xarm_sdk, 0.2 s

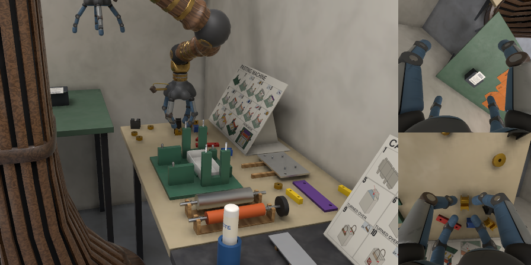R 471 188 55, -1 0 -100, 76 65 -1, 55, tips 0 -37 179, 37 0 178, 0 37 178, -37 0 179. L 204 661 382, 0 0 -100, 0 -100 0, 195, tips 0 110 179, 110 0 179, 0 -110 179, -110 0 179. Base. Camera 51 -1338 605, 30 89 -35, 95 -31 2
right.set_servo_cartesian([471.3, 188.2, 54.5, -179.7, -0.2, 130.4])
right.set_gripper_position(239)
right.move_thumb(0.0, -37.5, 179.0)
right.move_index(37.0, 0.0, 178.4)
right.move_middle(0.0, 37.1, 178.4)
right.move_ring(-37.5, 0.0, 178.9)
left.set_servo_cartesian([203.9, 661.0, 382.3, 179.9, 0.1, 0.0])
left.set_gripper_position(850)
left.move_thumb(0.0, 109.7, 178.9)
left.move_index(109.7, 0.0, 178.9)
left.move_middle(0.0, -109.8, 178.8)
left.move_ring(-109.8, 0.0, 178.8)
base.move(0.0, 0.0, 0.0)

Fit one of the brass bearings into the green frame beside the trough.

right.set_servo_cartesian([471.7, 187.5, 54.6, -179.9, 0.0, 130.3])
right.set_gripper_position(241)
right.move_thumb(0.0, -37.5, 179.1)
right.move_index(37.4, 0.0, 178.5)
right.move_middle(0.0, 37.4, 178.6)
right.move_ring(-37.7, 0.0, 178.4)
left.set_servo_cartesian([204.0, 660.6, 382.5, 179.9, 0.2, 0.0])
